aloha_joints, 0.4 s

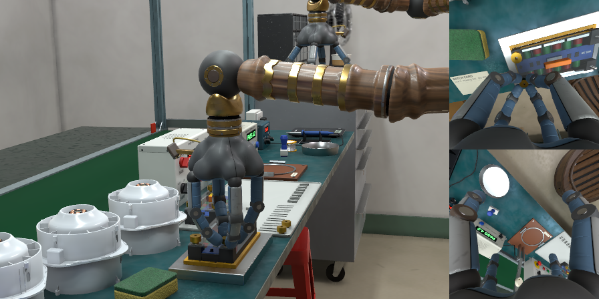R joints 64 89 -84 112 91 -96 -42, 621 -348 276, 0 0 -100, 0 100 0, 195, tips 0 -110 179, 109 0 179, 0 109 179, -109 0 179. L joints 80 66 -83 88 65 -96 128, 605 642 78, 0 0 -100, 54 -84 0, 18, tips 0 19 179, 20 0 180, -1 -18 180, -18 1 180. Torso joints 291. Base. Camera 272 1627 426, 32 -93 -18, -95 -32 -3
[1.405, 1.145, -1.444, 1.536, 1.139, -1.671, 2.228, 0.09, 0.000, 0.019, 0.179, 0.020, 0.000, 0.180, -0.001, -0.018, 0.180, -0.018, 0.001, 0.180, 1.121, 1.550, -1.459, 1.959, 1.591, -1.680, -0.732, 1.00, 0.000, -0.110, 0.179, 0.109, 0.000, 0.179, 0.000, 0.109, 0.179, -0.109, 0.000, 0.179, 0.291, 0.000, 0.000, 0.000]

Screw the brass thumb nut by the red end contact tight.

[1.411, 1.213, -1.525, 1.536, 1.209, -1.603, 1.529, 0.00, 0.000, 0.010, 0.174, 0.005, 0.001, 0.171, 0.000, -0.003, 0.171, -0.003, 0.000, 0.171, 1.121, 1.549, -1.460, 1.960, 1.591, -1.680, -0.732, 1.00, 0.000, -0.110, 0.179, 0.109, 0.000, 0.179, 0.000, 0.109, 0.179, -0.109, 0.000, 0.179, 0.291, 0.000, 0.000, 0.000]
